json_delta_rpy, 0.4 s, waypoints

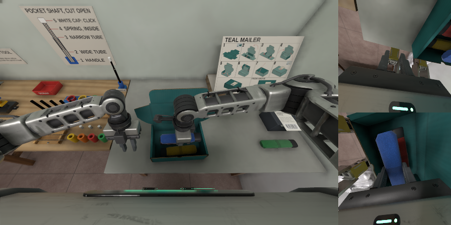R 300 -45 867, 0 0 -100, 100 6 0, 40. L 254 156 878, -34 -2 -94, 5 -100 0, 28. Base. Head 0 55. Camera 112 0 1325, 57 0 -82, 0 -100 0

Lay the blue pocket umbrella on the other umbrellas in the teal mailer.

{"right": {"position": {"x": 0.0, "y": 6.0, "z": -55.2}, "rotation": {"roll": 0.2, "pitch": -0.1, "yaw": -0.2}, "grip": 0.29}, "left": {"position": {"x": 0.0, "y": -0.4, "z": -0.3}, "rotation": {"roll": 0.1, "pitch": 0.1, "yaw": 0.1}}, "base": {"forward": -0.3, "left": 0.0, "turn_left": 0.0}, "head": {"pan": -0.1, "tilt": -0.1}}
